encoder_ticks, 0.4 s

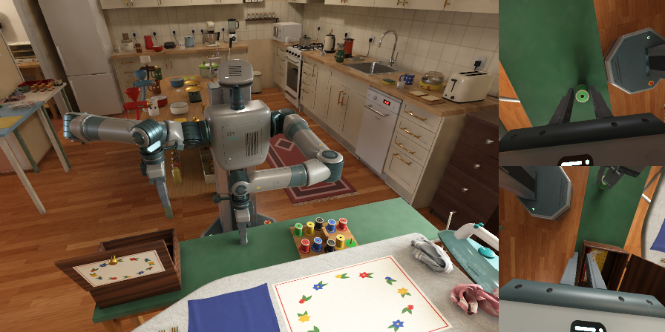R joints 143 63 -121 119 -63 94 -40, 455 -368 1036, 0 1 -100, 100 1 0, 20. L joints 90 3 -90 98 90 -90 -3, 507 -113 830, 0 0 -100, -99 13 0, 39. Torso joints 575. Base. Camera 1237 -273 1633, -81 22 -54, 28 96 -3
3670,2767,674,3405,1335,3120,1595,20,3070,2078,1027,3157,3070,1019,2019,39,575,0,0,2048

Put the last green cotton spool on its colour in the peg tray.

3670,2767,674,3404,1335,3120,1595,20,3070,2078,1027,3157,3070,1019,2018,31,575,0,0,2048
